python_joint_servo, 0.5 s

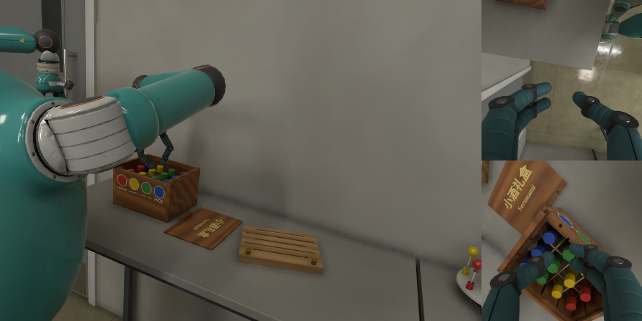R joints 110 29 -88 80 95 -84 -62, 502 -1 183, 13 -13 -98, -69 69 -19, 19, tips 0 -19 146, 12 17 146, -12 18 146. L joints 93 92 -68 114 -72 93 -129, 393 331 271, 0 -1 -100, -99 -12 0, 28, tips 0 23 145, 12 -22 147, -12 -22 146. Torso joints 478. Base. Camera -352 -644 541, 88 37 -29, 42 -90 12
right.servo_j([1.915, 0.511, -1.542, 1.404, 1.663, -1.473, -1.084])
right.gripper.move(0.019)
right.move_thumb(0.000, -0.019, 0.146)
right.move_index(0.012, 0.017, 0.146)
right.move_middle(-0.012, 0.018, 0.146)
left.servo_j([1.622, 1.601, -1.184, 1.986, -1.257, 1.625, -2.246])
left.gripper.move(0.028)
left.move_thumb(0.000, 0.023, 0.145)
left.move_index(0.012, -0.022, 0.147)
left.move_middle(-0.012, -0.022, 0.146)
torso.move(0.478)
base.move(0.000, 0.000, 0.000)

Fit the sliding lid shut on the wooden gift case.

right.servo_j([1.899, 0.557, -1.540, 1.404, 1.651, -1.453, -1.037])
right.gripper.move(0.027)
right.move_thumb(0.000, -0.023, 0.146)
right.move_index(0.012, 0.023, 0.146)
right.move_middle(-0.012, 0.023, 0.146)
left.servo_j([1.622, 1.599, -1.184, 1.985, -1.257, 1.626, -2.244])
left.move_index(0.012, -0.021, 0.147)
left.move_middle(-0.012, -0.021, 0.146)
